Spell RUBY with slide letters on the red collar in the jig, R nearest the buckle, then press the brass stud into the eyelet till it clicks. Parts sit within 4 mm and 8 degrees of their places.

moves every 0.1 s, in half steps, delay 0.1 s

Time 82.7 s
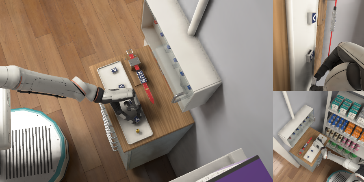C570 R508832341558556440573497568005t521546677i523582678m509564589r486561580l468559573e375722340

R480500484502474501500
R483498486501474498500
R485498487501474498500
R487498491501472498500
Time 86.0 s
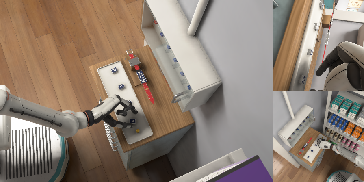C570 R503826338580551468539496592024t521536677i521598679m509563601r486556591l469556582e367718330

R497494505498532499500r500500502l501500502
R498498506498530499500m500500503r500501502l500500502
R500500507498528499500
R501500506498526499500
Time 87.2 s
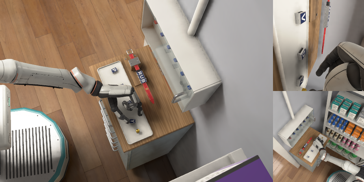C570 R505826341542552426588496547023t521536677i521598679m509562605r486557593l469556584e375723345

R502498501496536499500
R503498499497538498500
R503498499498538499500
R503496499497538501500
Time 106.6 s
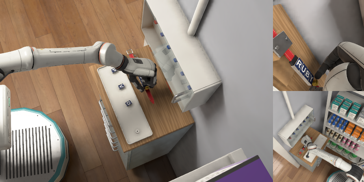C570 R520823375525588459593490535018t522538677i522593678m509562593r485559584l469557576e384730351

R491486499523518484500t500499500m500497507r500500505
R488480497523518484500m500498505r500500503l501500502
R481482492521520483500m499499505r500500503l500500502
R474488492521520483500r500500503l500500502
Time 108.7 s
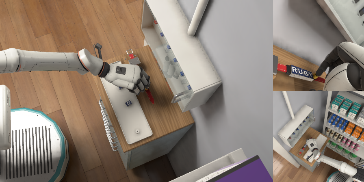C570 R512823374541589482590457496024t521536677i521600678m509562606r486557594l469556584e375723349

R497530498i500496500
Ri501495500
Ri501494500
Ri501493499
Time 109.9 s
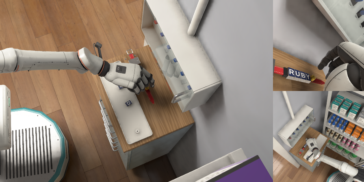C570 R512819374540590482591458496058t521513677i522623678m509562606r486557594l469556584e373722348

R477462499482502512500
R466454501474502516500
R458452501468502519500
R457454488467502521500
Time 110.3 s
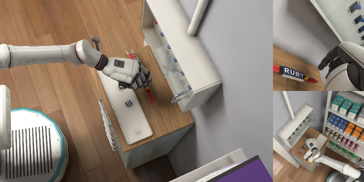C570 R506811373532589469594466500058t521512677i522620678m509562606r486557594l469556584e368720348

R458456476467502521500
R459466467467502521500
R458476469465504520500
R465490476463504519500
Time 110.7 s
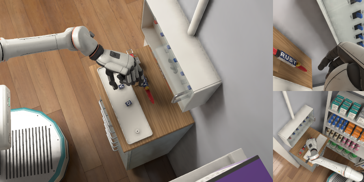C570 R497803367519583447598480505058t521512677i522620678m509562606r486557594l469556584e366719349

R473498486463502519500
R482502495466504518500
R489504498469504517500
R496504499477502513500
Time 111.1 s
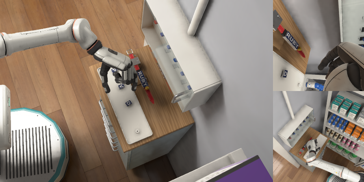C570 R491802364508568428600495506058t521512677i522620678m509562606r486557594l469556584e371722354

R498502499486502507500
hold
hold
hold
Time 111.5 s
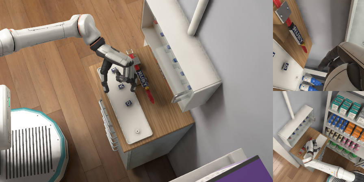C570 R491802364504562422600500505058t521512677i522620678m509562606r486557594l469556584e373724357

hold
hold
R498498496
hold
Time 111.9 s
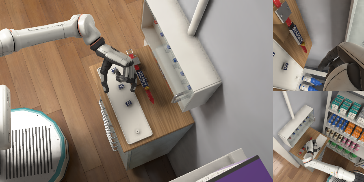C570 R491802364504562422600500506058t521512677i522620678m509562606r486557594l469556584e373724356

hold
R499498497
hold
hold
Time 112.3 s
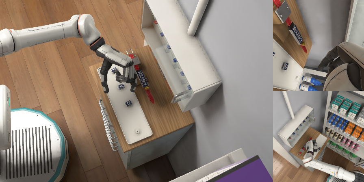C570 R491802364504562422600500506058t521512677i522620678m509562606r486557594l469556584e373724356

done
